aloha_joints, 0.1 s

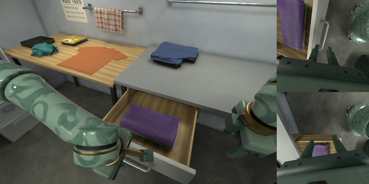R joints 124 55 -106 133 -122 98 148, 434 -217 908, 18 -3 -98, -97 18 -18, 60. L joints 112 29 -110 140 -144 92 162, 381 83 835, 29 -9 -95, -91 27 -31, 29. Torso joints 209. Base. Head 8 40. Camera 209 11 1252, 76 11 -64, 14 -99 0
[1.948, 0.510, -1.919, 2.449, -2.515, 1.600, 2.829, 0.26, 2.163, 0.964, -1.855, 2.327, -2.132, 1.710, 2.582, 0.55, 0.209, 0.000, 0.000, 0.000, 0.141, 0.698]

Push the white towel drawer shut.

[1.895, 0.473, -1.984, 2.434, -2.650, 1.603, 2.885, 0.26, 2.231, 1.066, -1.913, 2.387, -2.119, 1.710, 2.496, 0.55, 0.209, 0.000, 0.000, 0.000, 0.142, 0.698]
